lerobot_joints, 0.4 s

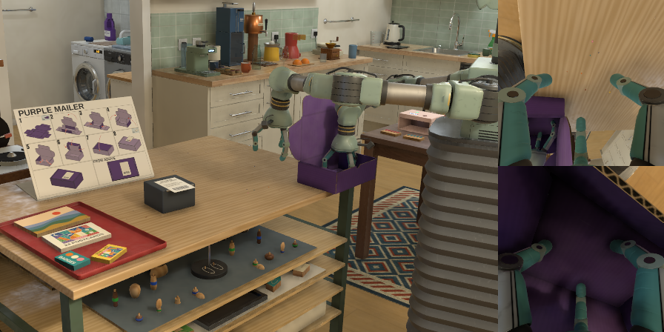R joints 76 23 -93 92 -133 98 149, 501 -79 907, 1 1 -100, 32 95 1, 98, tips 0 -57 147, 49 28 146, -49 28 147. L joints 94 21 -100 56 -108 88 34, 674 165 1035, 15 -11 -98, 90 43 9, 98, tips 0 57 147, 49 -28 147, -49 -29 147. Torso joints 446. Base. Camera -52 1967 1587, 39 -87 -30, -91 -42 3
{"right_j1.pos": 76.5, "right_j2.pos": 22.8, "right_j3.pos": -93.1, "right_j4.pos": 92.2, "right_j5.pos": -132.9, "right_j6.pos": 97.9, "right_j7.pos": 149.4, "right_grip.pos": 69, "right_thumb_x.pos": 0.0, "right_thumb_y.pos": -57.0, "right_thumb_z.pos": 146.5, "right_index_x.pos": 49.4, "right_index_y.pos": 28.5, "right_index_z.pos": 146.4, "right_middle_x.pos": -49.1, "right_middle_y.pos": 28.3, "right_middle_z.pos": 146.6, "left_j1.pos": 93.7, "left_j2.pos": 21.3, "left_j3.pos": -99.6, "left_j4.pos": 56.5, "left_j5.pos": -108.5, "left_j6.pos": 88.4, "left_j7.pos": 33.6, "left_grip.pos": 69, "left_thumb_x.pos": 0.0, "left_thumb_y.pos": 57.3, "left_thumb_z.pos": 146.7, "left_index_x.pos": 49.4, "left_index_y.pos": -28.4, "left_index_z.pos": 146.7, "left_middle_x.pos": -49.5, "left_middle_y.pos": -28.7, "left_middle_z.pos": 146.7, "t1.pos": 446.1, "forward.pos": 0.0, "left.pos": 0.0, "turn_left.pos": 0.0}

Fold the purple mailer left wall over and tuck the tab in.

{"right_j1.pos": 75.3, "right_j2.pos": 22.4, "right_j3.pos": -93.9, "right_j4.pos": 91.1, "right_j5.pos": -133.6, "right_j6.pos": 97.1, "right_j7.pos": 149.5, "right_grip.pos": 72, "right_thumb_x.pos": 0.0, "right_thumb_y.pos": -54.7, "right_thumb_z.pos": 146.9, "right_index_x.pos": 52.3, "right_index_y.pos": 30.4, "right_index_z.pos": 147.4, "right_middle_x.pos": -55.1, "right_middle_y.pos": 30.3, "right_middle_z.pos": 147.5, "left_j1.pos": 93.5, "left_j2.pos": 16.8, "left_j3.pos": -98.7, "left_j4.pos": 57.7, "left_j5.pos": -110.4, "left_j6.pos": 88.0, "left_j7.pos": 48.4, "left_grip.pos": 69, "left_thumb_x.pos": 0.0, "left_thumb_y.pos": 57.2, "left_thumb_z.pos": 146.7, "left_index_x.pos": 49.4, "left_index_y.pos": -28.3, "left_index_z.pos": 146.8, "left_middle_x.pos": -49.4, "left_middle_y.pos": -28.7, "left_middle_z.pos": 146.8, "t1.pos": 445.5, "forward.pos": 0.0, "left.pos": 0.0, "turn_left.pos": 0.0}
